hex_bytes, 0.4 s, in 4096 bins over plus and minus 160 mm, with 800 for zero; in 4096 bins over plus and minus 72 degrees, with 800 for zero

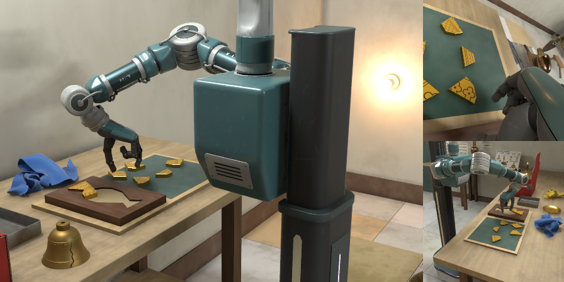R -231 485 1401, 5 100 2, 93 -6 37, 32, tips 15 15 124, 15 79 125, 6 44 74, -10 41 66, -21 39 60. Base. Camera 571, 0 29 96, 100 1 0

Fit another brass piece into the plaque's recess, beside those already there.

9A5A199A18517F98F6ABA800800800800800800800800800800800800800800800800800800
